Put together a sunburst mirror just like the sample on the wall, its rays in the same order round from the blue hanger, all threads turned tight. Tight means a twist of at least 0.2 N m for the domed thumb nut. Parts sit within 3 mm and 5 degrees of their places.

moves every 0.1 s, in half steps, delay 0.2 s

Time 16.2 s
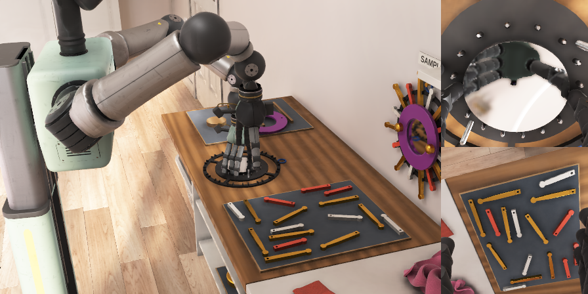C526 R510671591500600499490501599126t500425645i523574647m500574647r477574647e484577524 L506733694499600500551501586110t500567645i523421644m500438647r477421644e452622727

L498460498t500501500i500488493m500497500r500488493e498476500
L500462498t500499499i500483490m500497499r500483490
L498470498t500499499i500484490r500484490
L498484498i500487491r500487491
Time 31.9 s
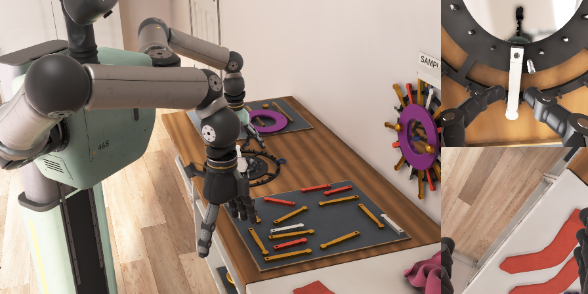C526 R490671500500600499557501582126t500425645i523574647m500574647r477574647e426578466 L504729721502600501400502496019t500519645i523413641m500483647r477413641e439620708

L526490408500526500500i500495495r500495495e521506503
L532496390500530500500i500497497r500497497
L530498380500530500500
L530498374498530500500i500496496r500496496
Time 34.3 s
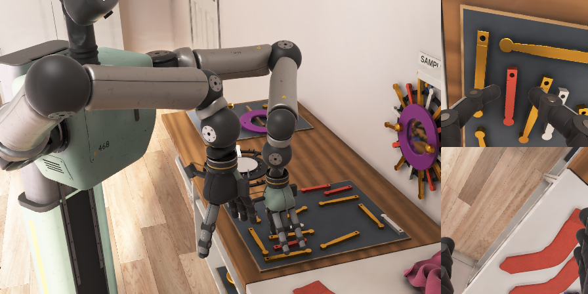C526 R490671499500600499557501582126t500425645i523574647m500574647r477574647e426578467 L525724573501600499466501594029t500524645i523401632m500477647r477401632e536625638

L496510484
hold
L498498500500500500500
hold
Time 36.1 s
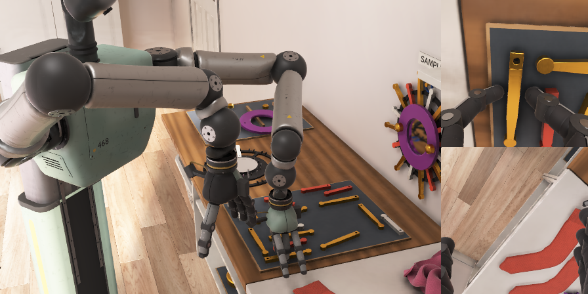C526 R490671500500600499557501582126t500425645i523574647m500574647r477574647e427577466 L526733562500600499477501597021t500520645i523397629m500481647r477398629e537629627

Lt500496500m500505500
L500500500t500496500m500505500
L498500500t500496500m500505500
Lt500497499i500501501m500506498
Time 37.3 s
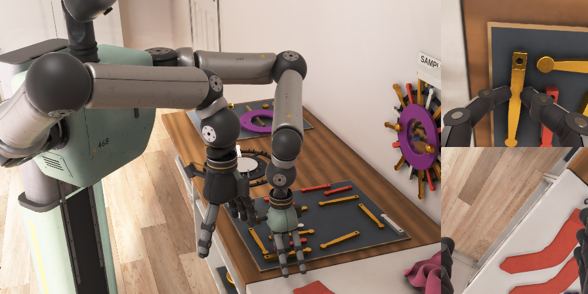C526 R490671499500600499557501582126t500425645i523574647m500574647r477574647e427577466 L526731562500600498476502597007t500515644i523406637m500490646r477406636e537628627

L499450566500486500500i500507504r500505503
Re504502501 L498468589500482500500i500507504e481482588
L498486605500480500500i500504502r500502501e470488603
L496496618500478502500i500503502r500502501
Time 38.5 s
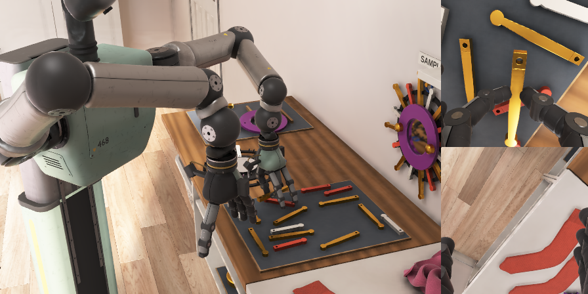C526 R490671500500600499557501582126t500425645i523574647m500574647r477574647e427577466 L524721625501600498440502580007t500515644i523421645m500490646r477419644e506626689

Re502502502 L487500624502478500500e392474547
L489498622502480500500e405458534
L488496626502478500500e405470526
L489496622502478498500
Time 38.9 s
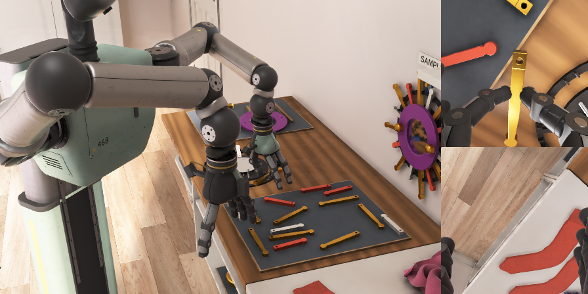C526 R490671500500600499557501582126t500425645i523574647m500574647r477574647e427577466 L522721652501600498428502570007t500515644i523422645m500490646r477422645e480624704

L487498620502478498500
L486500624500478500500
L483500621500480500500e445494502
L483498621502480500500e453494501
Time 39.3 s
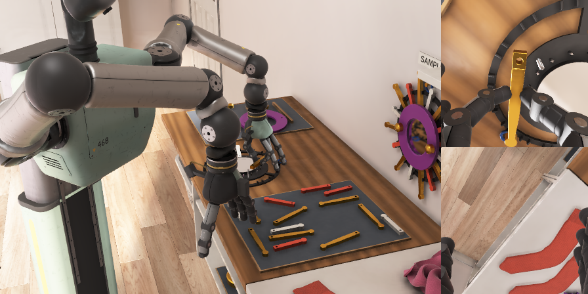C526 R490671500500600499557501582126t500425645i523574647m500574647r477574647e427577466 L520721679502600499418502557007t500515644i523422645m500490646r477422645e460619708

L482498619502478500500e463496500
L483498613500478500500
L484500590500482500500
L488506571502486500500
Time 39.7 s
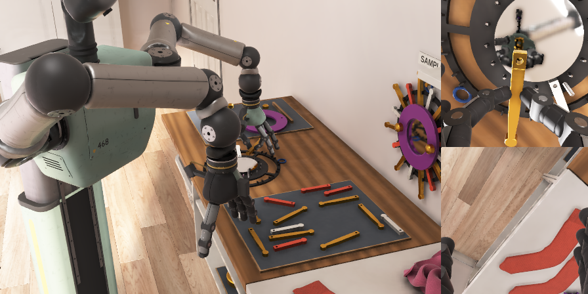C526 R490671500500600499557501582126t500425645i523574647m500574647r477574647e427577466 L517721702502600499411502545007t500515644i523422645m500490646r477422645e449617709

L492518547502490500500
L494530526502494500500
L498528509
L498520500
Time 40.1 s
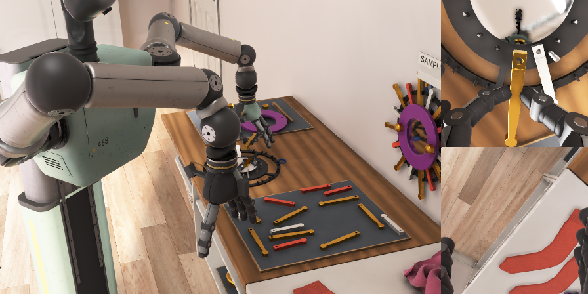C526 R490671500500600499557501582126t500425645i523574647m500574647r477574647e427577466 L514724719502600499406502534007t500515644i523422645m500490646r477422645e448617709

L498510498
hold
hold
L498504500500498498500
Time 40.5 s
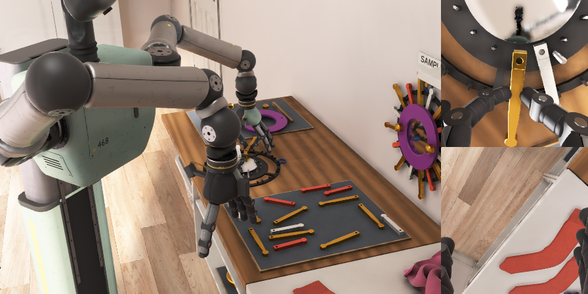C526 R490671500500600499557501582126t500425645i523574647m500574647r477574647e427577466 L514728719502600500406502534007t500515644i523422645m500490646r477422645e450619709

L498510500500496498500
L498510500
L500506498
L500506498
L498508498
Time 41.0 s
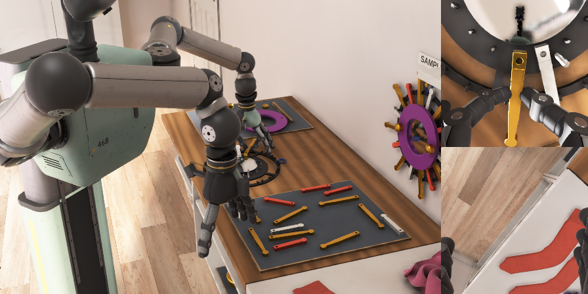C526 R490671500500600499557501582126t500425645i523574647m500574647r477574647e427577466 L514730719503600500405502532007t500515644i523422645m500490646r477422645e450620709

L498508498
L498506500e500508502
L498504500e502512500
hold
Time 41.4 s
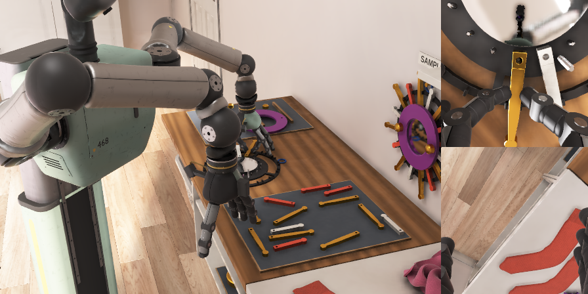C526 R490671500500600499557501582126t500425645i523574647m500574647r477574647e427577466 L514732719503600500405503532007t500515644i523422645m500490646r477422645e450621709

hold
hold
hold
hold
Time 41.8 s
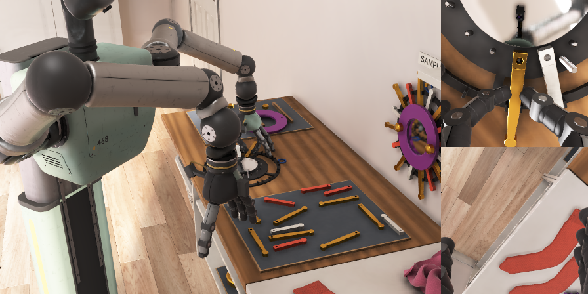C526 R490671500500600499557501582126t500425645i523574647m500574647r477574647e427577466 L514733719503600500405503532007t500515644i523422645m500490646r477422645e450622709

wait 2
L496498499
hold
L496498501
hold
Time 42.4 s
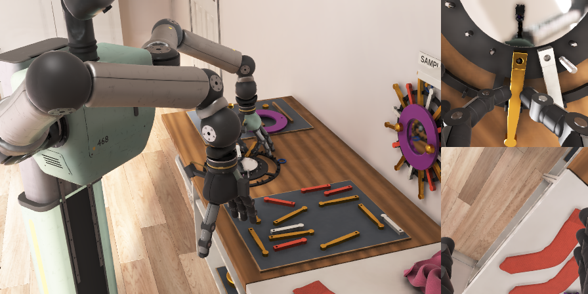C526 R490671500500600499557501582126t500425645i523574647m500574647r477574647e427576466 L514733719503600500405503532007t500515644i523422645m500490646r477422645e450622709

hold
Lt500492497m500513495
Lt500501500m500501500
Lm500499500
Lt500501500
L498496498t500501500m500500499
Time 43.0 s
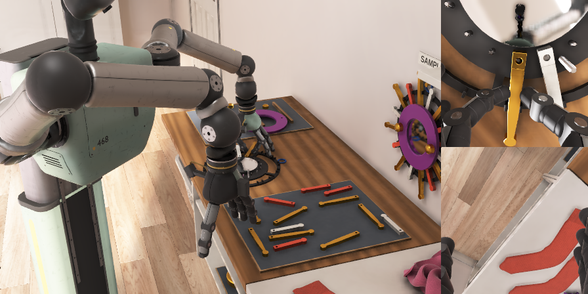C526 R490671500500600499557501582126t500425645i523574647m500574647r477574647e427576466 L514733719503600500405503532008t500515644i523422645m500489647r477422645e450622709

L498494498t500501500m500500499
L498486500t500505500i500498499m500496499r500498499
L498474498t500510500i500487493m500489500r500487493
L497460488500502500500t500508500i500486492m500490500r500485491
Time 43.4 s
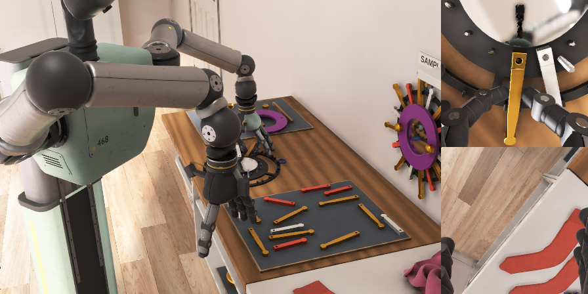C526 R490671500500600499557501582126t500425645i523574647m500574647r477574647e427576466 L514732719503600500405503532012t500517645i523422645m500487647r477422645e450622709

L500452475500506500500t500505500i500486492m500494500r500485491
L504464454500510500500t500501500i500487491m500498500r500488491
L507480433498514500500i500489492r500490492
L509490408498518500500
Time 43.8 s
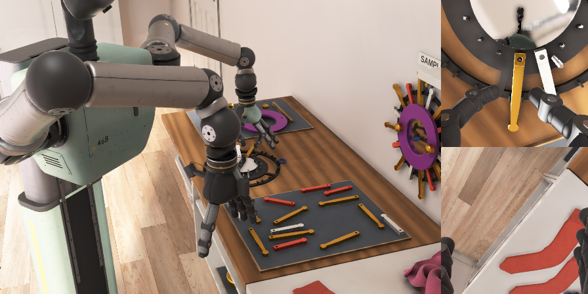C526 R490671500500600499557501582126t500425645i523574647m500574647r477574647e427576466 L514724716503600500406503535029t500524645i523407637m500478646r477406636e448618709

L511496389500520500500i500496496r500493494e523508501
L513498378500522500500i500497497e537516500
L513498376500522500500i500496497r500496496e549516499
L512498374500522500500i500497498
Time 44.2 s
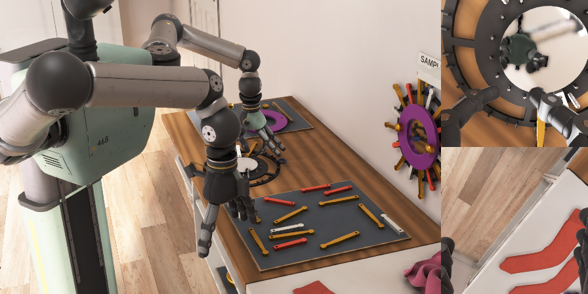C526 R490671500500600499557501582126t500425645i523574647m500574647r477574647e427577466 L517723698502600499411502546029t500524645i523400632m500478646r477401633e450618709

L512498372500522500500i500497497
L512498374498522500500
L513498376498522500500
L512498374500522500500i500497497e610520469
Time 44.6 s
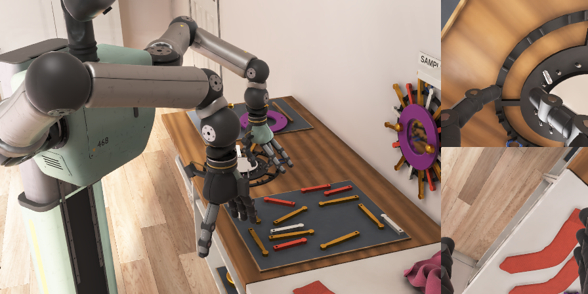C526 R490671500500600499557501582126t500425645i523574647m500574647r477574647e427577466 L520723667502600500421502562029t500524645i523399631m500478646r477398629e464620708

L512498372500522500500i500497497
L512498374500522500500
L512498372500522500500
L512498374498522500500i500497498
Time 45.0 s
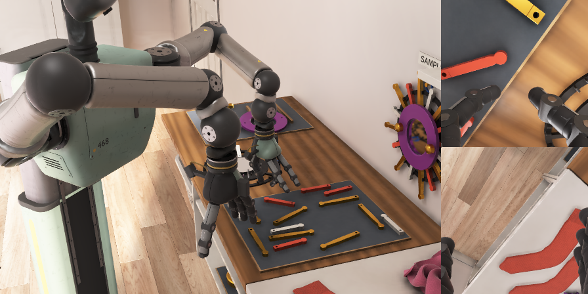C526 R490671500500600499557501582126t500425645i523574647m500574647r477574647e427577466 L524723640502600499432502574029t500524645i523400632m500478646r477398629e486624701

L512496372498522500500
L511498376500522500500i500497497e604510392
L512498374500522500500
L514498376500522500500
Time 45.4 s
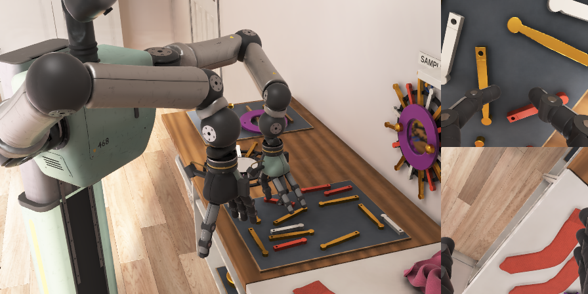C526 R490671500500600499557501582126t500425645i523574647m500574647r477574647e427577466 L527723613501600499445502584029t500524645i523399630m500478646r477398629e511627684

L511504380500522500500
L508514400500518498500
L505524423498516500500
L504524448498512500500e518508446
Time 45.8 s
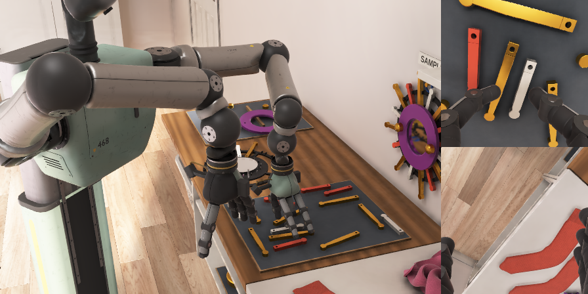C526 R490671499500600499557501582126t500425645i523574647m500574647r477574647e427577466 L530724586501600499460501592029t500524645i523397629m500478646r477398629e529629658

L503518467500508498500
L501508485
hold
L498498500
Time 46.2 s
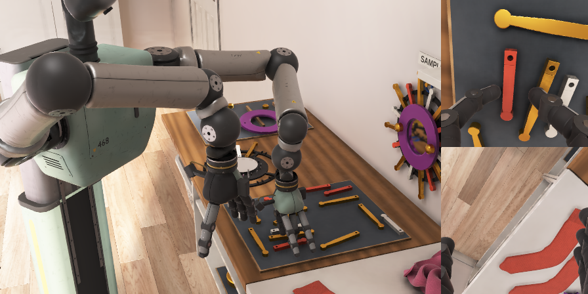C526 R490671500500600499557501582126t500425645i523574647m500574647r477574647e427577466 L532729576501600499467501594029t500524645i523397629m500478646r477398629e534631645

hold
L498498498498500500500t500499500m500501500
L503502495
L507504494t500495499i500502502m500507498r500502502
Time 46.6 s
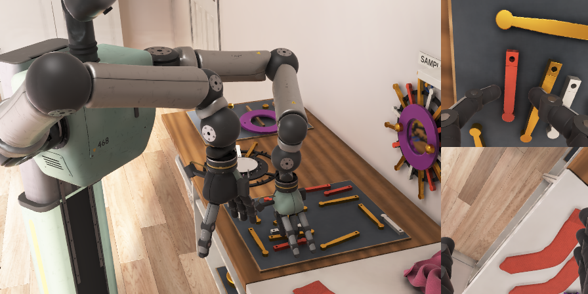C526 R490671500500600499557501582126t500425645i523574647m500574647r477574647e427577466 L532729576501600499467502594029t500524645i523397629m500478646r477398629e534631645

L505510495t500499500i500500501m500501500r500499500
L500514498t500499500m500501500
L498514500t500493498i500503502m500509497r500503502
L498512500498498500500t500500501i500500499m500499501r500501500
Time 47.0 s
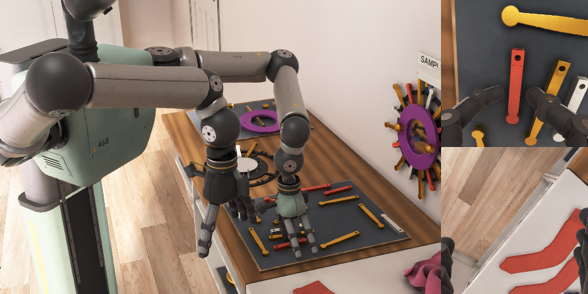C526 R490671500500600499557501582126t500425645i523574647m500574647r477574647e427577466 L533731575501600498467502594023t500522644i523398629m500481646r477398629e534632644

Lt500497499i500499499m500504499r500501501
L498500500500500500500t500502501i500498498m500495502r500498498
Lm500497501
Lt500503502i500496496
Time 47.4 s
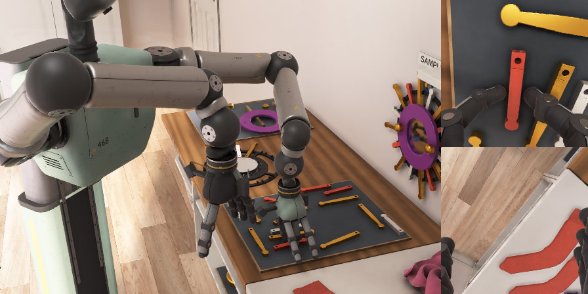C526 R490671500500600499557501582126t500425645i523574647m500574647r477574647e427577466 L533733575500600497466503594018t500519644i523402633m500484645r477398630e534633644

Lt500501502m500500501
L498500500t500497501m500504500
L498500500500502500500
Lt500495500m500505500
Lt500495500m500505500
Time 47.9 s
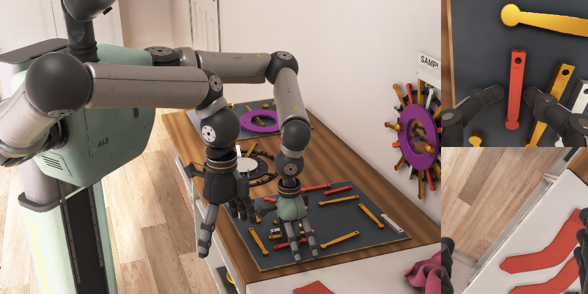C526 R490671500500600499557501582126t500425645i523574647m500574647r477574647e427577466 L533733575500600498466502594019t500519645i523402633m500482647r477398629e534633644

Lt500495500
Lt500495500m500505500
Lt500498499m500504498
Lt500493497i500498498m500511495r500501502
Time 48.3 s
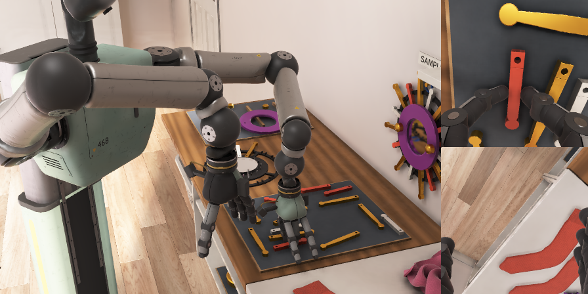C526 R490671500500600499557501582126t500425645i523574647m500574647r477574647e427577466 L533733575500600498467502594011t500515645i523402633m500487647r477398629e534633644

Lt500489494i500501501m500518491r500504503
Lt500487494i500504503r500506505
Li500505504m500518492r500506505
L496498499i500505504r500506505
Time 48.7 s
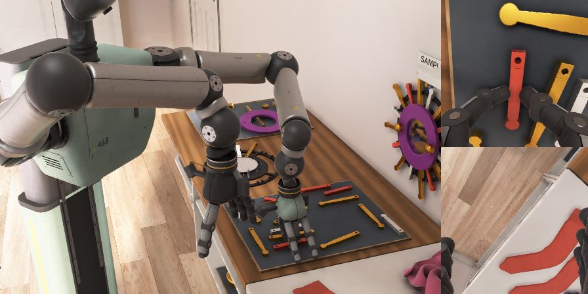C526 R490671500500600499557501582126t500425645i523574647m500574647r477574647e427577466 L533733575500600498467502594008t500514645i523403634m500488646r477398630e534633644

L496488501i500505504r500506505
L497476505r500507505
L497456521502498498500r500507504e498472517
L495444542502494498500r500507504e492456537
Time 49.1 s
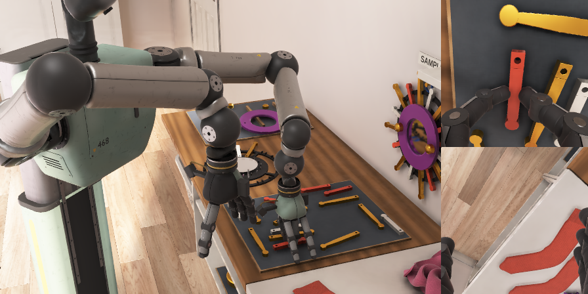C526 R490671500500600499557501582126t500425645i523574647m500574647r477574647e427577466 L533732575500600498467502594007t500514644i523409639m500488646r477407637e534633644

L491452568500492500500r500507504e478466567
L491468592500488500500r500507504e463484591
L491486613500488500500r500507504e448492604
L490496627500488500500
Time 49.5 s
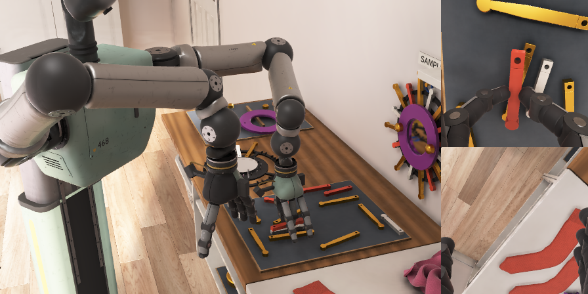C526 R490671499500600499557501582126t500425645i523574647m500574647r477574647e427577466 L532722586501600498463503593007t500514644i523413641m500488646r477415641e531626654

L489500630500488500500r500504502
L488498628502486502500
L489498630502486502500
L489498630502488500500
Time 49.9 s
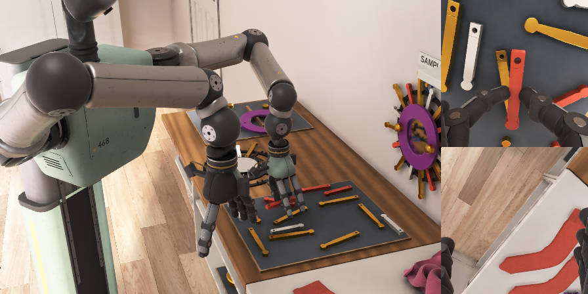C526 R490671500500600499557501582126t500425645i523574647m500574647r477574647e427577466 L530721614501600498454503589007t500514644i523413641m500488646r477421645e516626679

L489498630502488500500
L488500628500486500500
Re502500502 L489500630500486500500e397470544
L489498630502488500500
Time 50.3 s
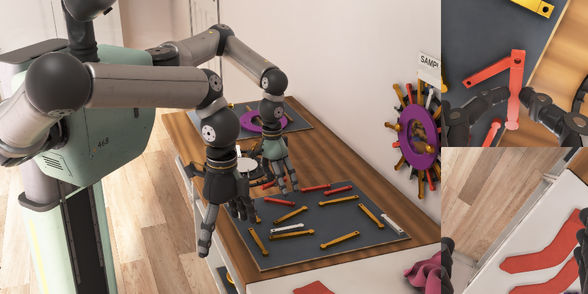C526 R490671500500600499557501582126t500425645i523574647m500574647r477574647e427577466 L528721642501600498446502584007t500514644i523413641m500488646r477422645e492625698

L491496631502488500500
L490498627500486498500
L489498630502486498500e433486511
L487498632502486500500e448494506
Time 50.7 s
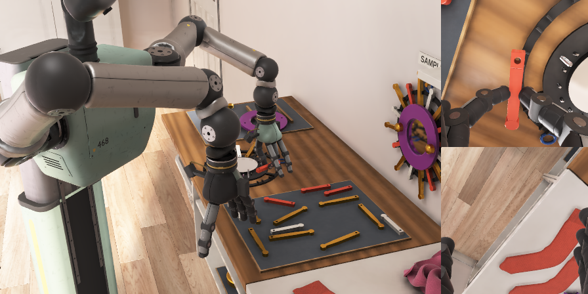C526 R490671500500600499557501582126t500425645i523574647m500574647r477574647e427577466 L526721671501600498438502578007t500514644i523413641m500488646r477422645e471620707

L490500625502488500500
L490500619502488500500
L490500599500488500500
L491504576500490500500
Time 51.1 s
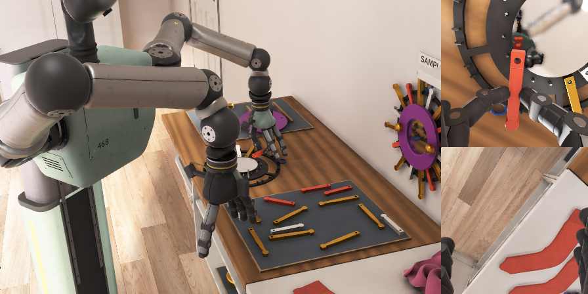C526 R490671500500600499557501582126t500425645i523574647m500574647r477574647e427577466 L524721699502600499430502572007t500514644i523413641m500488646r477422645e458617708

L495516548502494500500
L496530528e507514503
L498530511e507516503
L498522502
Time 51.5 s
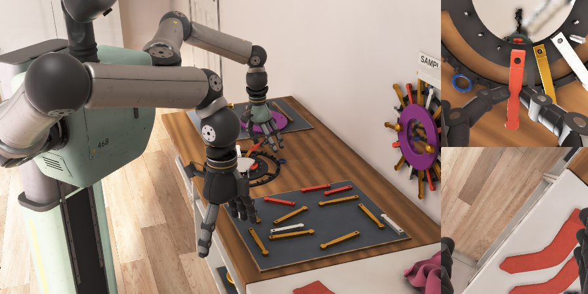C526 R490671500500600499557501582126t500425645i523574647m500574647r477574647e427577466 L523724713501600499426502567007t500514644i523413641m500488646r477422645e457616708

L498510498
L498500498500498498500
hold
L498498498500500500500
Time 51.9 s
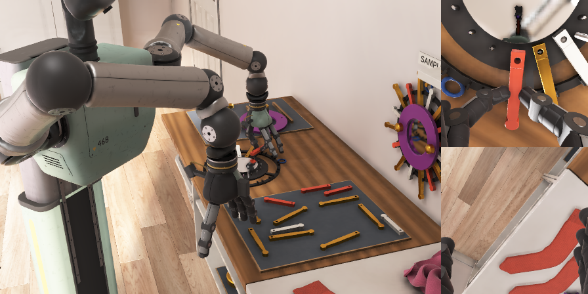C526 R490671500500600499557501582126t500425645i523574647m500574647r477574647e427577466 L523728714502600499426502567007t500514644i523413641m500488646r477422645e458618709

hold
hold
L500504500
L500508500498502500500
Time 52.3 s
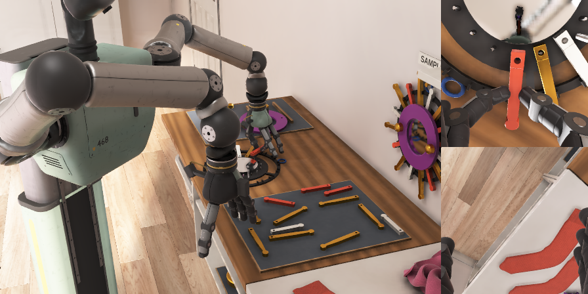C526 R490671500500600499557501582126t500425645i523574647m500574647r477574647e427576466 L523728714502600499426502567007t500514644i523413641m500488646r477422645e458618709

L500508498
L498508498
L498508498
L498508500
